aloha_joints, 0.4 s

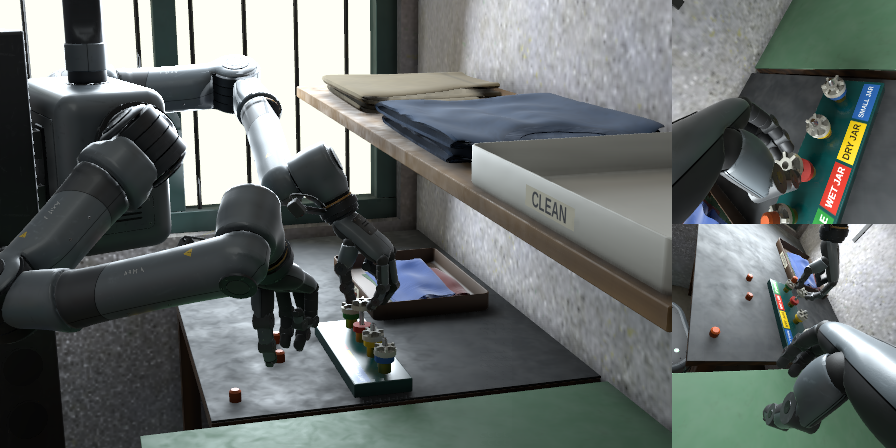R joints -55 21 67 121 -83 98 105, 137 -467 135, -1 -2 -100, 82 58 -2, 46, tips 16 16 124, 26 78 124, 6 78 124, -13 40 66. L joints 98 10 -94 100 61 -56 71, 392 -265 96, -5 12 -99, -62 77 12, 21, tips 17 -28 123, 25 -65 124, 6 -65 124, -14 -42 56. Torso joints 560. Base. Camera -443 -1588 633, 49 83 -26, 86 -51 -1
[1.711, 0.170, -1.635, 1.737, 1.059, -0.970, 1.238, 0.22, 0.017, -0.028, 0.123, 0.025, -0.065, 0.124, 0.006, -0.065, 0.124, -0.014, -0.042, 0.056, -0.952, 0.365, 1.169, 2.111, -1.440, 1.707, 1.830, 0.48, 0.016, 0.016, 0.124, 0.026, 0.078, 0.124, 0.006, 0.078, 0.124, -0.013, 0.040, 0.066, 0.560, 0.000, 0.000, 0.000]

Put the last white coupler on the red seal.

[1.695, 0.166, -1.650, 1.734, 1.025, -0.956, 1.255, 0.06, 0.018, -0.039, 0.121, 0.025, -0.060, 0.123, 0.006, -0.058, 0.122, -0.013, -0.042, 0.056, -0.952, 0.365, 1.169, 2.110, -1.440, 1.707, 1.830, 0.47, 0.016, 0.015, 0.124, 0.027, 0.079, 0.124, 0.006, 0.078, 0.124, -0.013, 0.040, 0.066, 0.560, 0.000, 0.000, 0.000]
